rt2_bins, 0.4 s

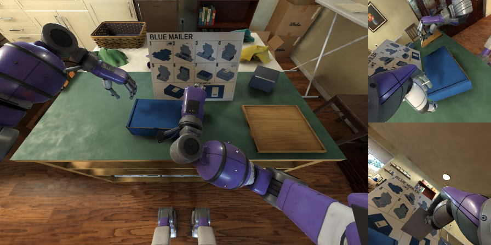R 480 -33 175, 81 -16 -56, 55 -12 83, 0, tips 15 40 123, 21 51 125, 4 52 125, -13 48 121. L 514 245 133, -1 7 -100, -16 99 7, 36, tips 15 -21 124, 21 -72 125, 4 -72 125, -12 -73 122. Base. Head 0 57. Camera 150 0 496, 54 0 -84, 0 -100 0

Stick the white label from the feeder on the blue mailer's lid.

0 114 199 127 126 123 147 255 128 128 128 128 128 128 128 129 129 128 128 128 128 128 128 128 128 128 159 128 128 128 128 128 128 128 128 128 128 128 128 128 128 128 128 128
